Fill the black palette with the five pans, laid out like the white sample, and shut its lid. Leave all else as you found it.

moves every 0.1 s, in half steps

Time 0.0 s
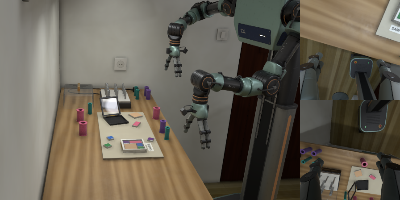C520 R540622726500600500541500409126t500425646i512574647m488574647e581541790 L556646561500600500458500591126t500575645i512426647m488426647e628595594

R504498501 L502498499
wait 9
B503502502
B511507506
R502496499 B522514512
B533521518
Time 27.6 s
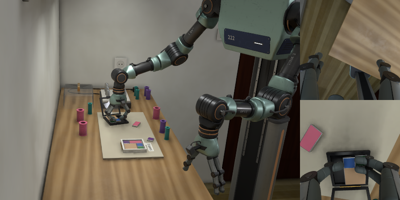C520 R471676662500600500411500454022t500479630i512517631m488517631e541589686 L552646486500600500440500580126t500575645i512426647m488426647e615595533

hold
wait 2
Rt500503498i500497499m500497499
Rt500501500i500499500m500499500
Rt500498500i500502500m500502500
Rt500497500i500503500m500503500
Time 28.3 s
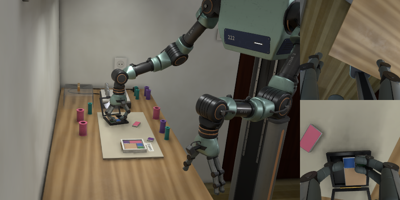C520 R471676662500600500411500454022t500479630i512517631m488517631e541589686 L552646486500600500440500580126t500575645i512426647m488426647e615595533

Rt500495500i500505500m500505500
Ri500506500m500506500
hold
hold
Rt500500499
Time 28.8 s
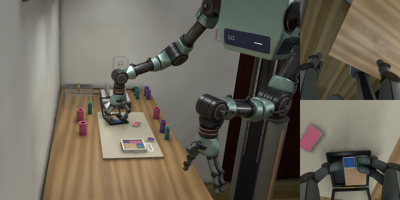C520 R471676662500600500411500454034t500474630i512524631m488524631e541589686 L552646486500600500440500580126t500575645i512426647m488426647e616595533

hold
R502490499t500501500
R505480497500502500500
R516470486500506500500
R536466464500514500500
R558468441500524500500
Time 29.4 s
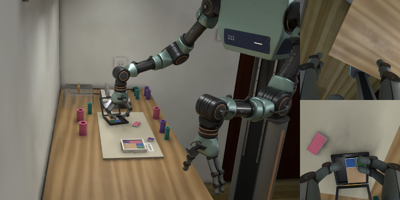C520 R474671659500600500409500459033t500474630i512524631m488524631e544588689 L551646486500600500440500580126t500575645i512426647m488426647e616595533

R575474424500534500500
R581478415500542500500
R584484412500548500500
R587490409498550500500
R587494411498548500500
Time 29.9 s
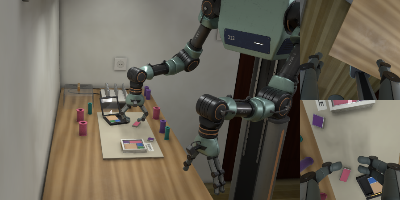C520 R492667640500600500400500491033t500475630i512524631m488524631e558596684 L552646486500600500440500580126t500575645i512426647m488426647e615595533

R584498414500546500500
R574502422500538500500
R564510434500530500500
R550520449500522498500
R533524469500512498500
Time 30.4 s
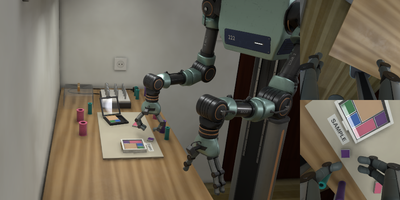C520 R512669618500600500404500527033t500475630i512524631m488524631e576604666 L552646486500600500440500580126t500575645i512426647m488426647e615595533

R514526487
R504520499
hold
hold
hold
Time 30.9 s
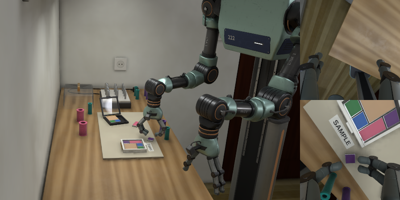C520 R514673616500600500404500529033t500475630i512524631m488524631e577605664 L552646486500600500440500580126t500575645i512426647m488426647e615595533

hold
hold
R500498502
R500500502
hold
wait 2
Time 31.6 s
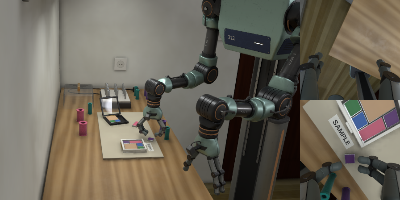C520 R514673617500600500404500529033t500475630i512524631m488524631e577605664 L552646486500600500440500580126t500575645i512426647m488426647e615595533

R500506500
R498514500
R498518501
R500518502
R500514500
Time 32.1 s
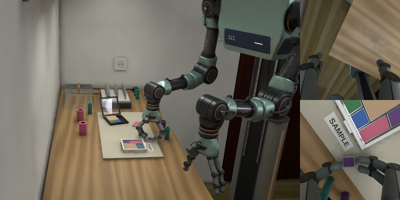C520 R513677617500600500404500529033t500475630i512524631m488524631e576605663 L552646486500600500440500580126t500575645i512426647m488426647e615595533

R502508500
R502502500
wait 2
Rt500505500i500495500m500495500
hold
Ri500495500m500495500
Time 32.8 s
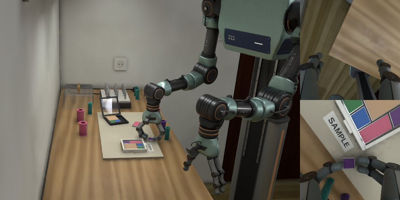C520 R513678616500600500404500529027t500478630i512521631m488521631e576605663 L552646486500600500440500580126t500575645i512426647m488426647e615595533

Rt500503500i500495500m500495500
Rt500502500i500495500m500495500
Rt500502500i500495500m500495500
Rt500500498i500499499m500499499
Rt500502497i500498498m500498498
Rt500505496i500497497m500497497
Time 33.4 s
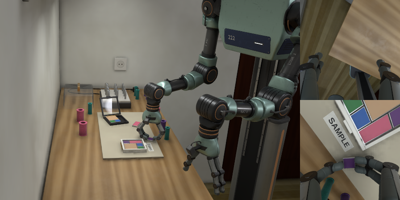C520 R513678616500600500404500529022t500478630i512517631m488517631e576605663 L552646486500600500440500580126t500575645i512426647m488426647e615595533

Ri500497498m500497498
Rt500506498i500495499m500495499
R502496500
R500488502
R499478506500498502500i500495498m500495498
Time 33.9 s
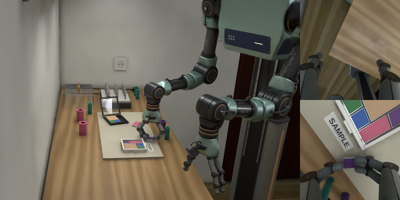C520 R513677617500600500404500529022t500479630i512517631m488517631e576605663 L552646486500600500440500580126t500575645i512426647m488426647e615595533

R485470525500492502500
R465468555500484500500
R446470581500476500500
R435474603500466500500
R428478612500460498500
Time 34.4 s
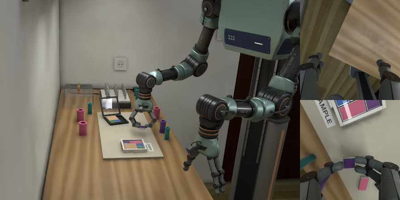C520 R501670635500600500400499508022t500479630i512517631m488517631e566600680 L552646486500600500440500580126t500575645i512426647m488426647e615595533

R425482617500454500500
R426488613500454500500
R426492613500454500500
R426494611500458500500
R432498605500462502500
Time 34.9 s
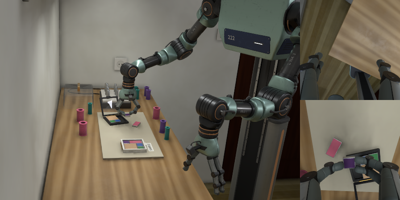C520 R482668662500600500404500472022t500479630i512517631m488517631e548583699 L552646486500600500440500580126t500575645i512426647m488426647e615595533

R442506591500470502500
R452514576500476502500
R471520548502486500500
R488524522502492500500
R499520504
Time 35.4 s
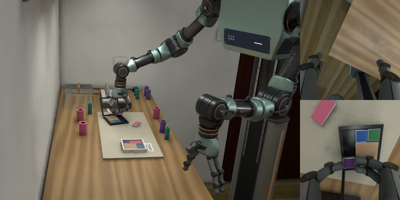C520 R471673678500600500411500454022t500479630i512517631m488517631e541581698 L551646486500600500440500580126t500575645i512426647m488426647e615595533

hold
R502500499
hold
hold
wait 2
R505496497
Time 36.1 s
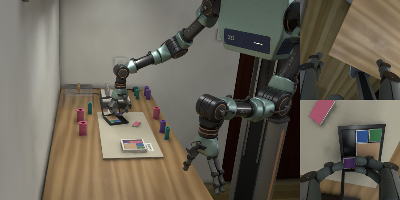C520 R471674678500600500411500454022t500479630i512517631m488517631e541582697 L552646486500600500440500580126t500575645i512426647m488426647e616595533

hold
hold
hold
R503498497
R503500495500502500500
R503504497
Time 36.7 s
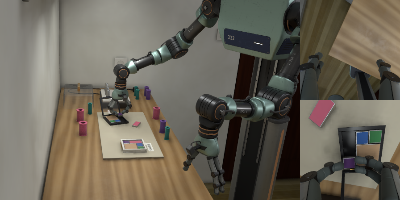C520 R472674677500600500411500455022t500479630i512517631m488517631e542582697 L552646486500600500440500580126t500575645i512426647m488426647e615595533

R502506499
R500504498
R499500498
R500502498
R502504500
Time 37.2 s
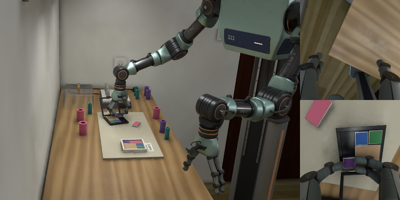C520 R471676677500600500411500455022t500479630i512517631m488517631e541583695 L552646486500600500440500580126t500575645i512426647m488426647e615595533

R501504502
hold
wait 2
R502496500t500503499i500497499m500497499
Rt500499500i500499500m500499500
Rt500498500i500502500m500502500
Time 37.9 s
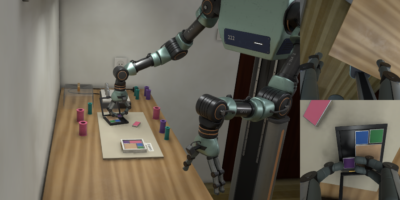C520 R471676677500600500411500455022t500478630i512517631m488517631e541583695 L552646486500600500440500580126t500575645i512426647m488426647e616595533

Rt500497500i500503500m500503500
Rt500495500i500508500m500508500
Rt500497500
Ri500505499m500505499
hold
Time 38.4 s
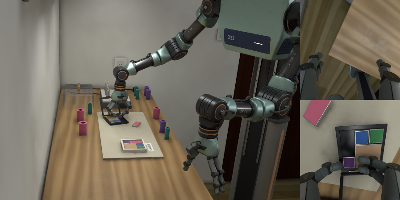C520 R471676677500600500411500455034t500474630i512525631m488525631e541583695 L552646486500600500440500580126t500575645i512426647m488426647e615595533

hold
hold
R504488499500502502500
R507474498500506500500
R522462485500520500500
R550456465500544500500
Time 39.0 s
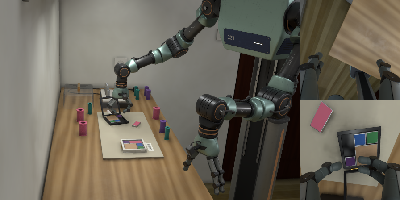C520 R474671675500600500406500465034t500474630i512525630m488525630e542581699 L551646486500600500440500580126t500575645i512426647m488426647e615595533

R577462449500562500500
R588474440500574500500
R585490441498574500500
R573510448498562500500
R551524463498542500500
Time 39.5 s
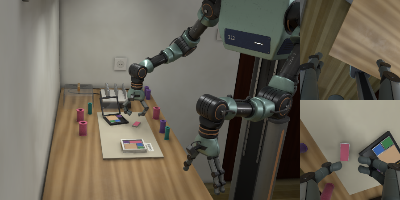C520 R494669661499600500402499522034t500474630i512525630m488525630e553580706 L552646486500600500440500580126t500575645i512426647m488426647e615595533

R526528480500524500500
R510524494
R502512500
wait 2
R502498500
hold
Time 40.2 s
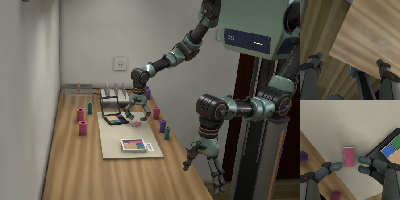C520 R496673660500600500404499529034t500474630i512525630m488525630e557585702 L552646486500600500440500580126t500575645i512426647m488426647e615595533

hold
R502498500
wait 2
R502506500
R504516501
R504520499
R502518499
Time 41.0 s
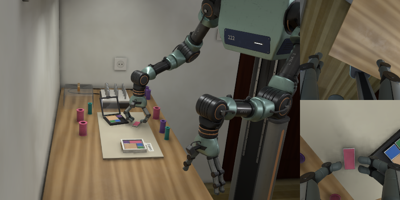C520 R496676660500600500404500529034t500474630i512525630m488525630e558587700 L552646486500600500440500580126t500575645i512426647m488426647e615595533

R502514500
R502508499
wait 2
R502498500
hold
Rt500507499i500496500m500496500
Rt500508499i500495500m500495500
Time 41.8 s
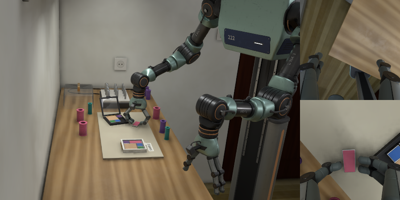C520 R496678660500600500404499529034t500474630i512525630m488525630e558588699 L552646486500600500440500580126t500575645i512426647m488426647e615595533

Rt500507500
Rt500503500i500495500m500495500
Rt500496500i500495500m500498500
Rt500498499i500499499
Rt500500498i500499499m500499499
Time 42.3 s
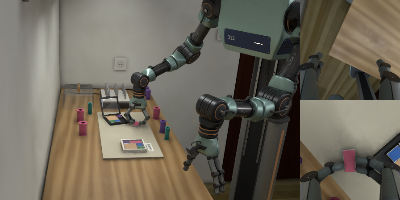C520 R496678660499600500404499529023t500479630i512518631m488519631e558588699 L552646486500600500440500580126t500575645i512426647m488426647e615595533

hold
R502498500t500504499i500498500m500497499
Ri500497499m500497499
Rt500504499i500496499
R502496500t500505498m500496499
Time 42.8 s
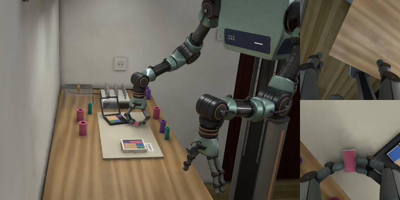C520 R496678660499600500404499529022t500479629i512519630m488519630e558588699 L552646486500600500440500580126t500575645i512426647m488426647e615595533

R502492500
R500482500500498500500i500495499
R495472503500490500500i500495498
R476460513500466500500
R455454522500444500500
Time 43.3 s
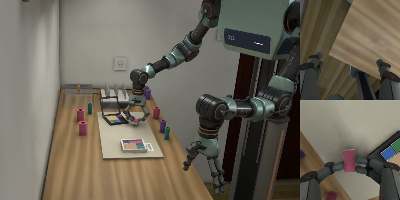C520 R493673661500600500402499518022t500479629i512518631m488518630e556585702 L552646486500600500440500580126t500575645i512426647m488426647e615595533

R437460529500428500500
R430476534500424500500
R437500529500432500500
R453518523500448500500
R474526512500468500500
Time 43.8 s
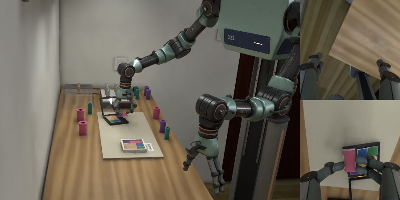C520 R477670668500600500408500460022t500479629i512518631m488518630e545582699 L551646486500600500440500580126t500575645i512426647m488426647e615595533

R493522502
R502514500
hold
hold
hold
